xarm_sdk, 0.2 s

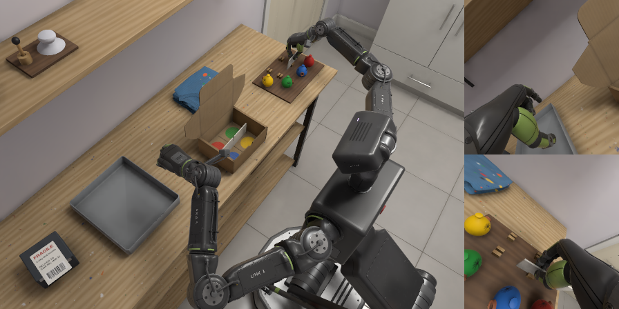R 565 -565 863, 1 0 -100, 100 3 1, 0, tips 15 39 124, 25 51 125, 7 52 125, -10 41 58, -21 40 53. L 528 253 999, 41 -4 -91, -90 11 -42, 49, tips 15 -3 124, 15 -90 125, 6 -43 74, -10 -40 66, -22 -39 60. Base. Camera -9 693 2015, 33 -47 -82, -80 -61 3
right.set_servo_cartesian([564.8, -564.6, 862.5, 179.7, 0.2, 91.8])
right.set_gripper_position(0)
right.move_thumb(15.0, 38.7, 124.1)
right.move_index(24.6, 51.0, 125.4)
right.move_middle(6.6, 51.8, 124.7)
right.move_ring(-9.5, 40.7, 58.3)
right.move_little(-21.5, 40.4, 53.4)
left.set_servo_cartesian([528.4, 253.1, 998.7, -155.5, 0.3, -96.8])
left.set_gripper_position(430)
left.move_thumb(15.0, -3.3, 124.2)
left.move_index(15.4, -90.4, 125.2)
left.move_middle(6.3, -43.3, 73.9)
left.move_ring(-10.1, -40.0, 65.8)
left.move_little(-21.5, -39.4, 59.8)
base.move(0.0, 0.0, 0.0)

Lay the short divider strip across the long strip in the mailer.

right.set_servo_cartesian([564.8, -555.2, 892.3, 179.7, 0.1, 94.4])
right.set_gripper_position(1)
right.move_thumb(17.0, 58.5, 115.8)
right.move_index(21.1, 40.6, 120.9)
right.move_middle(5.4, 43.3, 119.5)
right.move_ring(-10.1, 41.6, 56.5)
right.move_little(-21.4, 41.3, 52.0)
left.set_servo_cartesian([528.2, 253.2, 998.9, -155.4, 0.2, -96.8])
left.move_thumb(15.1, -3.3, 124.2)
left.move_index(15.3, -90.1, 125.9)
left.move_middle(6.3, -43.6, 73.6)
left.move_little(-21.1, -39.5, 59.2)
base.move(0.1, -0.1, 0.0)
